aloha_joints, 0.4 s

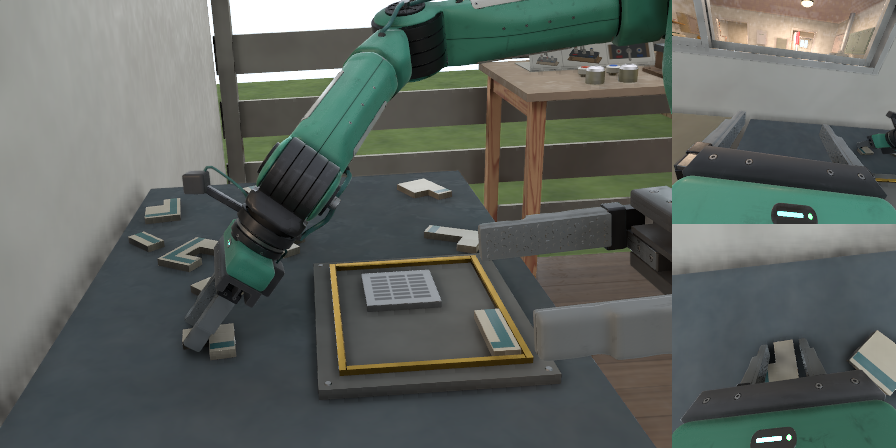R joints 84 5 -104 73 -130 58 74, 737 92 19, 61 13 -79, 20 -98 0, 45. L joints -13 29 43 142 -133 55 -1, 460 475 256, 100 4 -7, 4 -100 -7, 110. Torso joints 590. Base. Camera 539 797 414, 4 -93 -36, -100 -3 -5
[-0.232, 0.510, 0.758, 2.484, -2.323, 0.951, -0.013, 1.00, 1.464, 0.079, -1.814, 1.278, -2.269, 1.015, 1.295, 0.40, 0.590, 0.000, 0.000, 0.000]

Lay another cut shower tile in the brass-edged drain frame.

[-0.232, 0.510, 0.758, 2.484, -2.323, 0.951, -0.013, 1.00, 1.464, 0.078, -1.814, 1.276, -2.267, 1.014, 1.292, 0.16, 0.590, 0.000, 0.000, 0.001]
